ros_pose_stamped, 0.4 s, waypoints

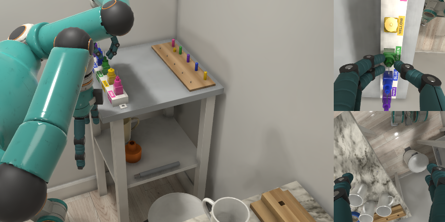R 331 -184 241, 0 0 -100, 0 100 0, 126, tips 0 -75 146, 12 74 147, -12 74 147. L 286 430 113, 0 -1 -100, -91 -41 0, 14, tips 0 16 145, 12 -15 147, -12 -15 147. Base. Camera 504 -875 847, 1 80 -60, 100 0 2
right_pose: {position: {x: 0.3310, y: -0.1843, z: 0.2408}, orientation: {x: 0.000, y: 1.000, z: 0.000, w: 0.000}}
right_gripper: {position: 0.1261}
right_thumb: {thumb_x: 0.0000, thumb_y: -0.0749, thumb_z: 0.1456}
right_index: {index_x: 0.0115, index_y: 0.0736, index_z: 0.1467}
right_middle: {middle_x: -0.0115, middle_y: 0.0736, middle_z: 0.1467}
left_pose: {position: {x: 0.2865, y: 0.4297, z: 0.1126}, orientation: {x: 0.841, y: -0.541, z: 0.004, w: 0.002}}
left_gripper: {position: 0.0144}
left_thumb: {thumb_x: 0.0000, thumb_y: 0.0164, thumb_z: 0.1450}
left_index: {index_x: 0.0115, index_y: -0.0153, index_z: 0.1467}
left_middle: {middle_x: -0.0115, middle_y: -0.0148, middle_z: 0.1469}
base: {forward: 0.0000, left: 0.0000, turn_left: 0.000}

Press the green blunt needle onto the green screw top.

left_pose: {position: {x: 0.2864, y: 0.4297, z: 0.1125}, orientation: {x: 0.841, y: -0.541, z: 0.004, w: 0.002}}
left_gripper: {position: 0.0034}
left_thumb: {thumb_x: 0.0000, thumb_y: 0.0103, thumb_z: 0.1459}
left_index: {index_x: 0.0115, index_y: -0.0081, index_z: 0.1468}
left_middle: {middle_x: -0.0115, middle_y: -0.0068, middle_z: 0.1470}
base: {forward: -0.0001, left: 0.0000, turn_left: 0.000}
